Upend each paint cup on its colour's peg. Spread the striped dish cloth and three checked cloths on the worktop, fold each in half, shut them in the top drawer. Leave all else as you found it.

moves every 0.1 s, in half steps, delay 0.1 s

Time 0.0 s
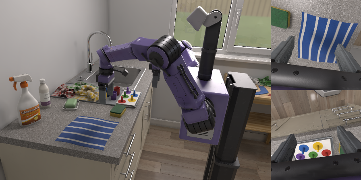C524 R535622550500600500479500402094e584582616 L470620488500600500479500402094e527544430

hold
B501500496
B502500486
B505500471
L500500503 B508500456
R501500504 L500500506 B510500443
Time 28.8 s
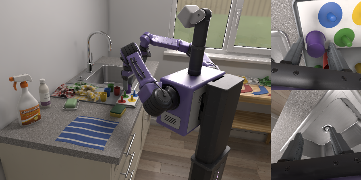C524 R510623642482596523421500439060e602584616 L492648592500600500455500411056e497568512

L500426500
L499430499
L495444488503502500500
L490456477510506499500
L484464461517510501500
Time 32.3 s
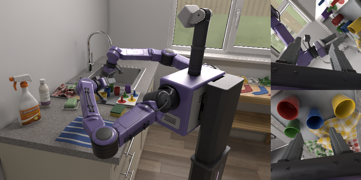C524 R456638581475596514453501412060e553590586 L468615529540523589420555522066e480620406

R500538500 L494494476527516500500
R500540503 L493494477525514502500
R501542501 L494494478524514500500e503510500
R500542500 L495494483523512501500
R500538500 L497494484520510501500e499492499
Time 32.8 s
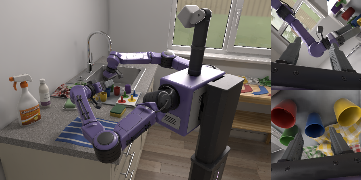C524 R456646581474596513454500411060e553594587 L466614524550506587423549541066e482624405

R501532499 Le499496501
R501524499 L499498496506504500500
R500514500
R501508501
hold
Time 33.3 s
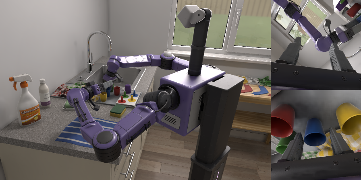C524 R456652581474596513454500411060e553597587 L466613522553500585424545547066e482623405

hold
hold
R500500500500500500497
hold
hold
R500500500500500500497
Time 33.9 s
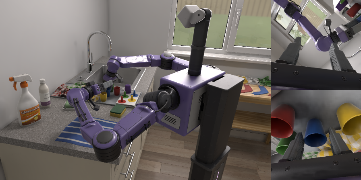C524 R456652581474596513454500411057e553597587 L466613522553500585424545547066e481623405

hold
R500498500500500500497
hold
R500498500500500500497
R501500499
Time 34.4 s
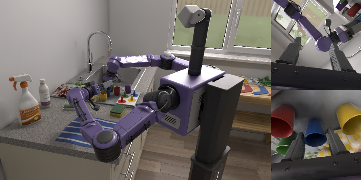C524 R456652581474596513454500411048e553597587 L466613522553500585424545547066e481623405

R501500499500500500497
hold
R501500501500500500497
hold
R500500500500500500497
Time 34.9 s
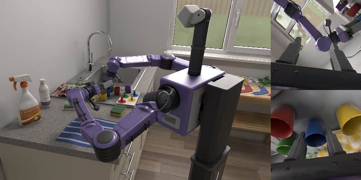C524 R456652581474596513454500411044e553597587 L466613522553500585424545547066e481623405

R500500500
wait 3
R500486500
R500470500
R500448500
R500436500e503476495 L501500499
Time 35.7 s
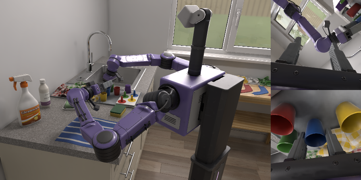C524 R456649581474596513454500411043e553596587 L466613522553500585424545547066e481623405

R501426501501500501500
R501424501
R501428501
R501440499
R504456496493502501500
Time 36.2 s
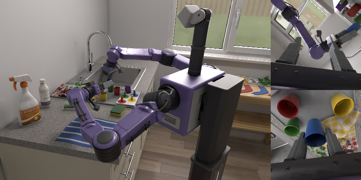C524 R456635581473595514454500411043e554590586 L466613522553500585424545547066e482623405

R507470493487504503500
R512480492480506504500
R516486488474508507500
R518486484473508508500
R521486484468508509500
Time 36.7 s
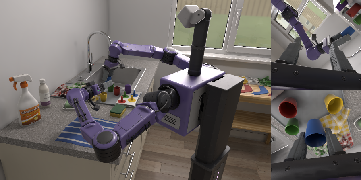C524 R458629579471596504451488414043e556588588 L466613522553500585424545547066e482623405

R524486482467508511500
R525488480464510511500
R527488479463510509500
R528486478461512510500
R530484476460512512500
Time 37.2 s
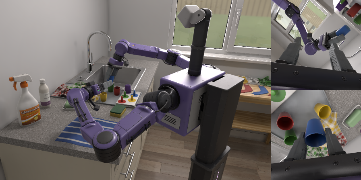C524 R463626575463592483447465423043e563592598 L466613522553500585424545547066e482623405

R533484476458512513500
R533486476457512512500
R534486478457510512500
R533486476455512513500
R533484476455512513500
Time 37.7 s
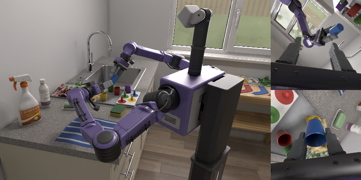C524 R469623570453579461445440442043e573602608 L466613522553500585424545547066e482623405

R534484475455512513500
R534484478457512512500e548572518
R534484478457510512500
R532484479457512512500 L501500501
R531484481457512512500 L508500512
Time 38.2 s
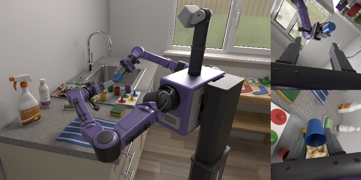C524 R476620565443560444448421469043e583616613 L466613522553500585424545547066e482623405

R529486482460512512500 L514500522
R529486482460510512500 L525500537e481464506
R529486485462510512500 L531500547e474444510
R526488487464510511500 L538500557
R523488487465508509500e543542494 L541500565501500499500
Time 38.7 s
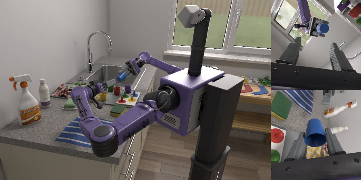C524 R482617561433537435454411497043e593629613 L470613528553500585424545547066e479619406

R520490490468508509500e540530497 L543502566
R518488490470508508500e537526497 L541502568e459404547
R515490492474506507500e531524496 L539502565
R513492494477506507500e526520496 L538502560
L534502550
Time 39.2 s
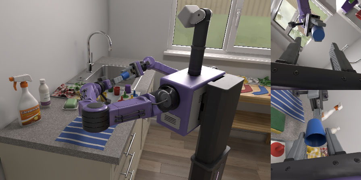C524 R486615559428518433460411519043e601636612 L478613542553500585425545548066e471600414

L527500543500500500500
R501498499 L525500537
L522500537
L522500534
L522500534
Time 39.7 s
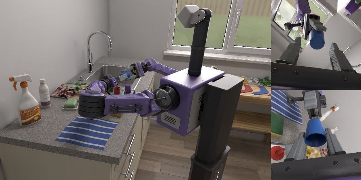C524 R487614559427514434461411524043e604637612 L484614550553500584425545548066e466592423

L519500531
L517500528
L514500522
L510500518
hold
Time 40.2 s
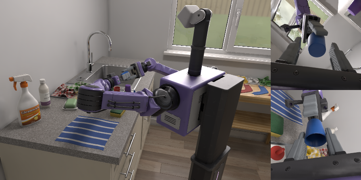C524 R487614559427514433461411524043e604637612 L488614556553500585425545548066e463589429

hold
L501498501
hold
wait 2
L500500500500500500497
hold
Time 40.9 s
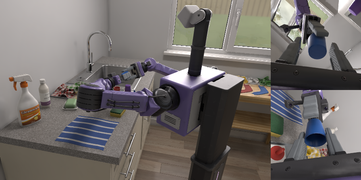C524 R487614559427514433461411524043e604637612 L488613557553500585425545548066e463589431

L500500500500500500497
hold
L500500500500500500497
hold
L500500500500500500497
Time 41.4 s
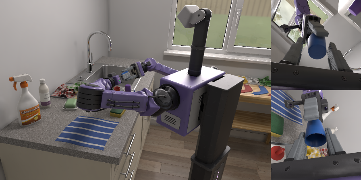C524 R487614559427514433461411524043e604637612 L488613557553500585425545548057e463589431

hold
L501500499500500500497
hold
L501500499500500500497
L500500500
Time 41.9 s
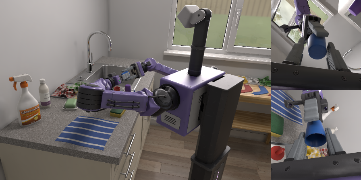C524 R487614559427514433461411524043e604637612 L489613557553500585425546548048e463589431

L500500500500500500497
hold
L500500500500500500497
hold
L500500500500500500497
